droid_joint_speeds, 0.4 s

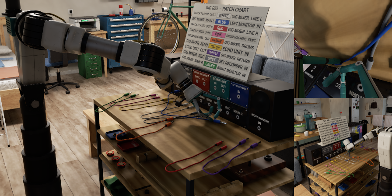R joints 75 36 -107 86 39 -86 25, 703 -354 -9, 34 -58 -74, 79 61 -11, 35, tips 0 -15 168, -36 -21 125, -13 7 168. Torso joints 402. Base. Camera -212 -1421 569, 45 84 -31, 88 -48 -2

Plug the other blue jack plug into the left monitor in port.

[-0.01, -0.01, 0.00, -0.01, 0.00, 0.01, 0.00, 0.80, 0.000, 0.000, 0.000, -0.002, -0.001, -0.003, 0.000, 0.000, 0.000, 0.000, 0.000, 0.000, 0.000]
